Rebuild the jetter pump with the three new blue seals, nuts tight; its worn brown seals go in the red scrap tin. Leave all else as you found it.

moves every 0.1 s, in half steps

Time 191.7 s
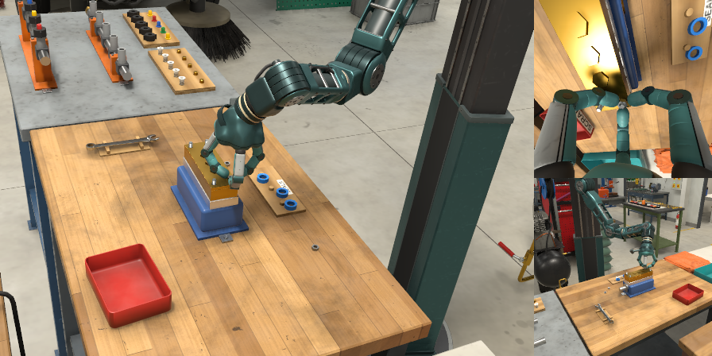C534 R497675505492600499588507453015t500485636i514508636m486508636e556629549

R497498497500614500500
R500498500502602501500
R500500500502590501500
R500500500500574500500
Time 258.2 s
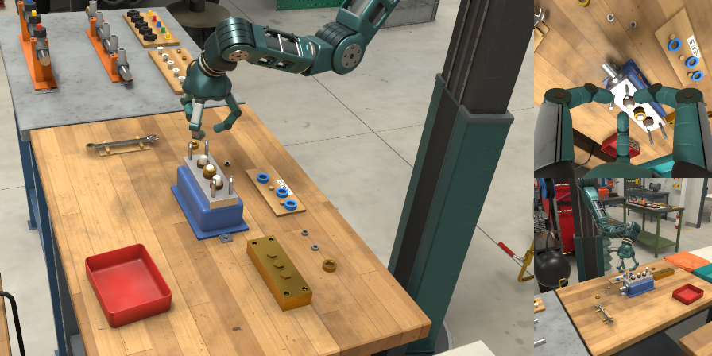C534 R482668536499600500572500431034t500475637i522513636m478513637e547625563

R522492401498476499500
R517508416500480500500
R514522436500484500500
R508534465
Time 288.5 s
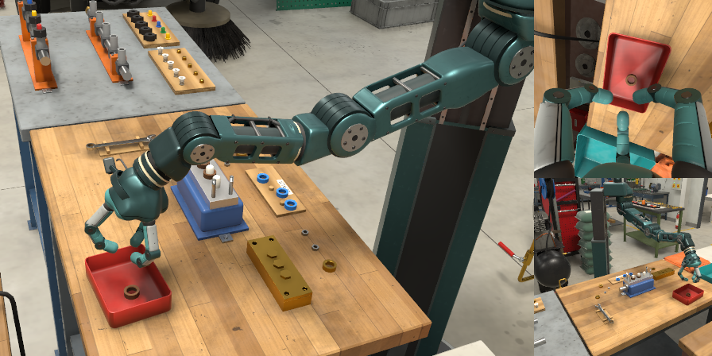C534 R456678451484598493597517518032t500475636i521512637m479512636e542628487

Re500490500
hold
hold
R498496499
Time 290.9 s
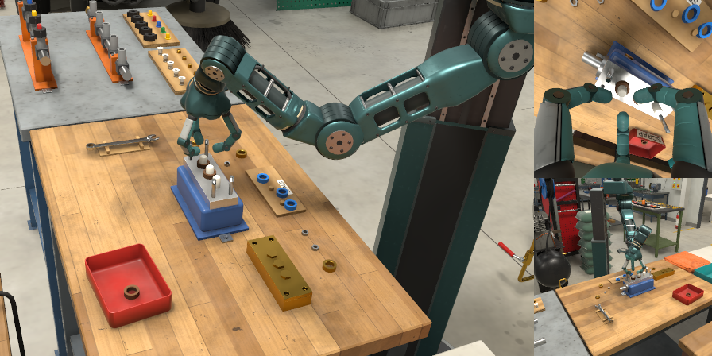C534 R482674528500600499543500410034t500474637i522513637m478513637e546649517

hold
R500502500
hold
hold
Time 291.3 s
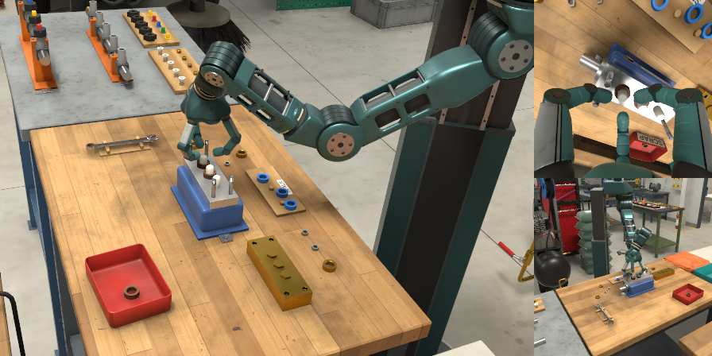C534 R481675528500600500543500410034t500474637i522513637m478513637e546650517

R500508500
R500518500
R500526500
R500530500
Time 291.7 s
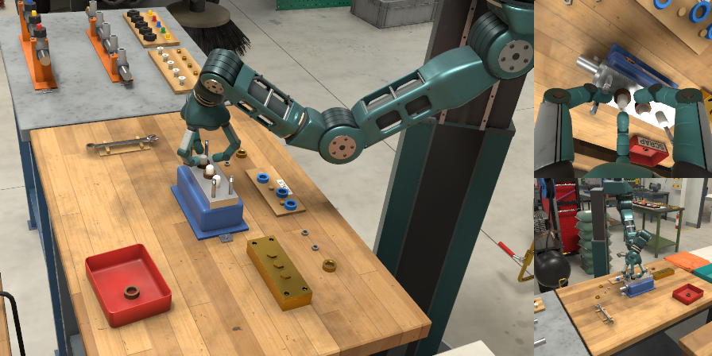C534 R481680528500600500543500410034t500474637i522513637m478513637e547651517

R500526500
R500520500
R500510500
R500504500
hold
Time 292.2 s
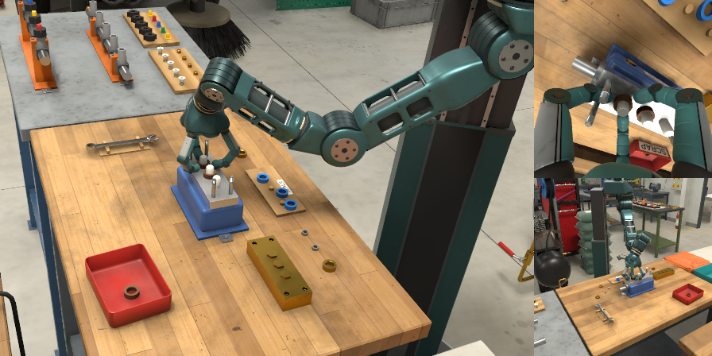C534 R481683528500600500543500410034t500475636i522513636m478513636e549653517

hold
Rt500505500i496498500m504498500
hold
Rt500505500i496498500m504498500
Rt500503500i496498500m504498500
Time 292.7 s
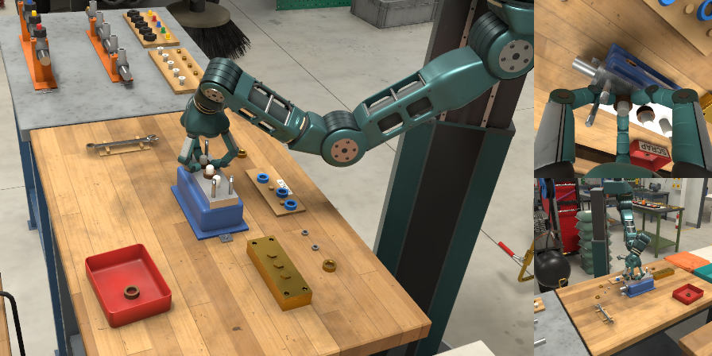C534 R481683529500600500543500410025t500480636i518510636m482510636e549653517

Rt500498500i496498500m504498500
Ri496498500m499500500
Rt500504497i494497496m506497496
Rt500514491i483490486m518490486
Rt500521485i475485475m527485475
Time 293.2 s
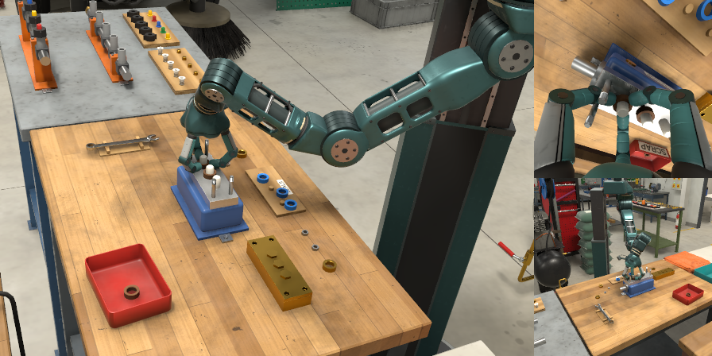C534 R481683528500600500543500410021t500481635i516509635m483510635e549653517

hold
R500498500t500520485i474485474m527484474
R500492500
R500484500
R500476500t500521483i473484471m529484471
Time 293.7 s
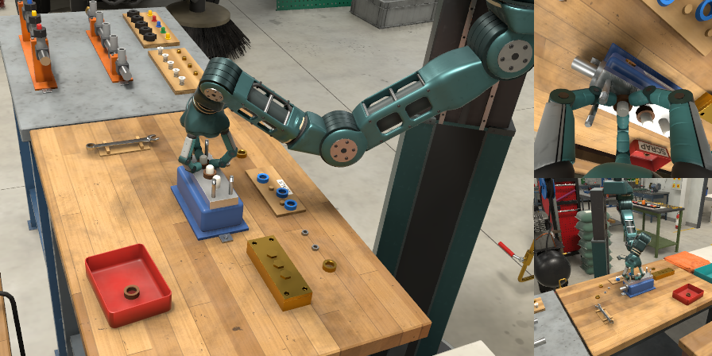C534 R481683528501600500543499410021t500481635i516509636m483510636e548653517

R500468500
R500466500
R502460501
R502460501
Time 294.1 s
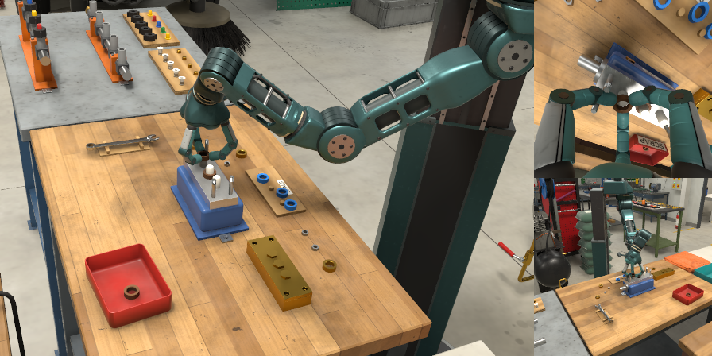C534 R481676528500600500543500410021t500481635i516509636m483510636e547651517

R503472500
R503488500
R500498500
hold
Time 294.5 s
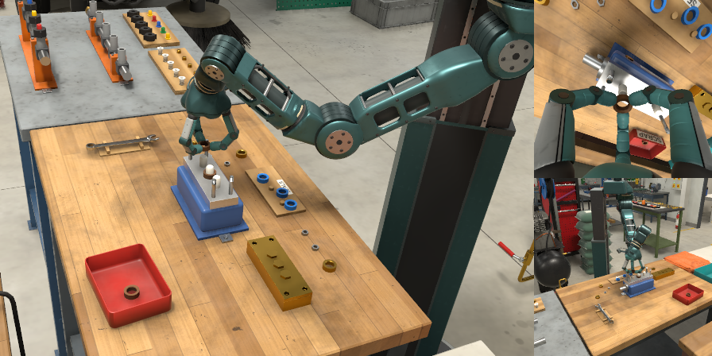C534 R481672529500600500543500410021t500481635i516509636m483510636e545649517

hold
hold
hold
hold
R492492481503492500500t500521484m529484470
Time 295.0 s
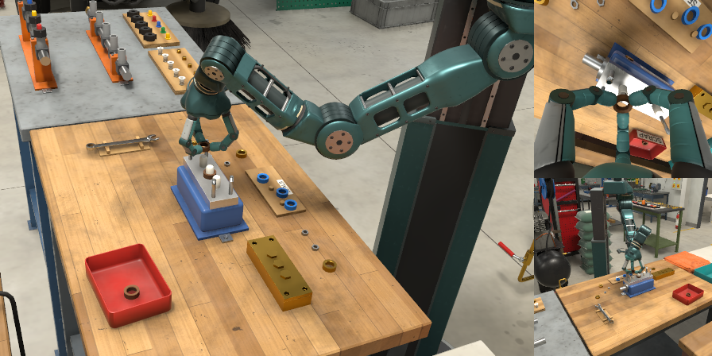C534 R481673528500600500543500410021t500481635i516509636m483510636e545649517

R483482460506480499500
R474480437510466500500
R467486418512456502500
R462488404513452503500i472485470m529485469
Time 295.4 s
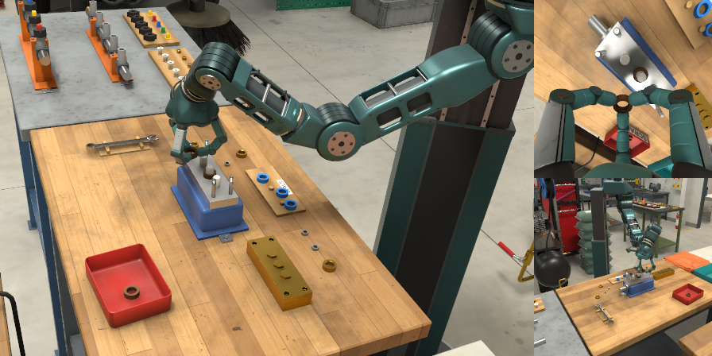C534 R475669513499600508566506425021t500481635i516509636m483510636e544645509

R461492400513448503500i472485470m529485469
R459494402513446506500i472485470m529485469
R461496403512448507500i472485470m529485469
R461498403511448509500i472485470m529485469
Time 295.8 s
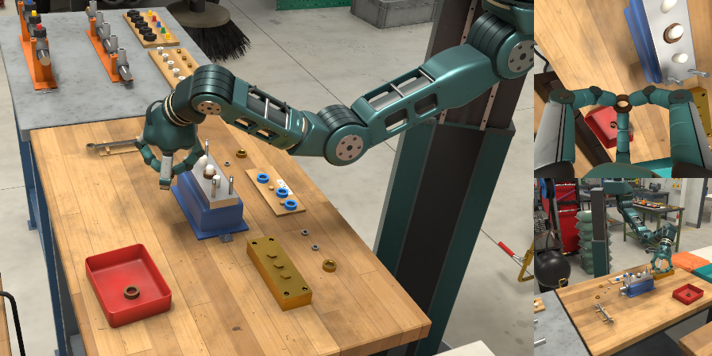C534 R466668492491598516589515458021t500481635i516509636m483510636e544640497

R461502403511446509500i472485470m529485469
R459506402510446510500i472485470m529485469
R460510404507446511500i472485470m529485469
R461514409505448512500i472485470m529485469
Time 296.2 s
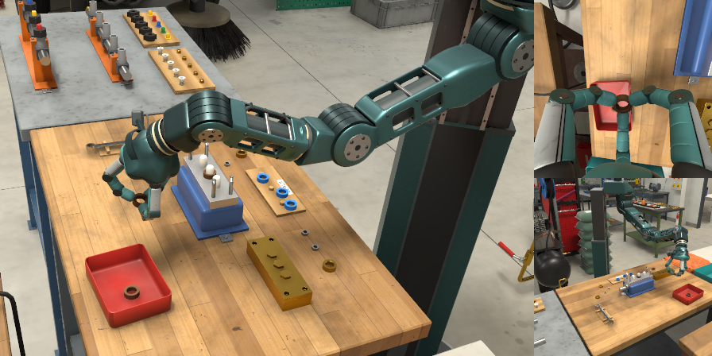C534 R457669471477596517597523498021t500481635i516509636m483510636e545635489

R465520417505454512500i472485470m529485469
R474526440504466508500i472485470m529485469
R485528464501478506500i472485470m529485469
R493518486i472485470m530485469
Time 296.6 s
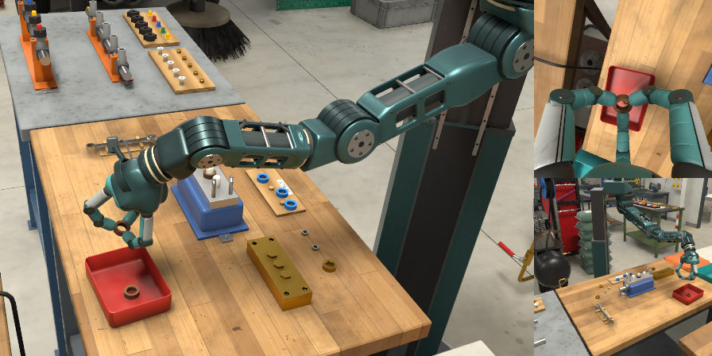C534 R452674459469594513594528521021t500481635i516509636m483510636e545631485

R498508496i472485470m530485469
R500500500i472486470m530485469
Ri472486470m530485469
Ri472486470m530485469
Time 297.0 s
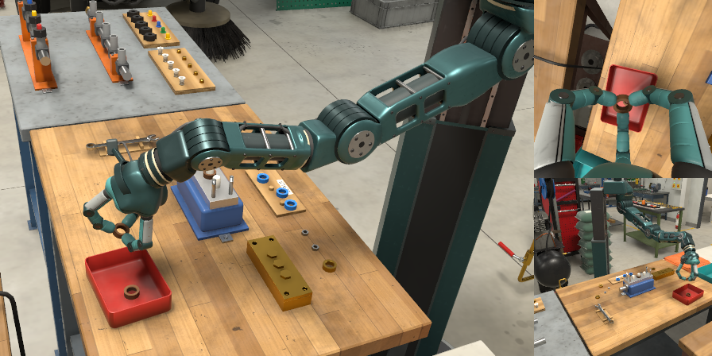C534 R452675459468594513594529521021t500481635i516509636m483510636e545632485

R499510502i472486470m530485469e500514503
R499526502i472486470m530485469e499530502
R500542500i472486470m530485469e500544500
R500548500i472486470m530485469e502548501
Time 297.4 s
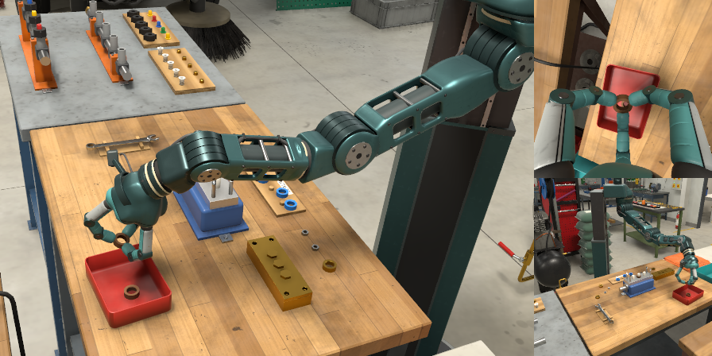C534 R452682459468594513594529520021t500481635i516509636m483510636e545637485

R500550500i472486470m530485468e502548501
R500542500i472486470m530486468e500544500
R500528500i472486470m530486468e500534500
R500512500i472486470m530486468e500514500
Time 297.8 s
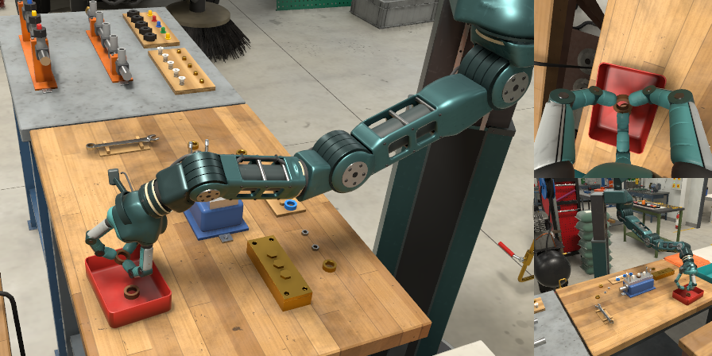C534 R452690459468594513594529520021t500481635i516509636m483510636e545647485

Ri472486470m530486468
Ri471486470m530486468
Ri471486470m530486468
Ri471486470m530486468
Ri471486470m530486468
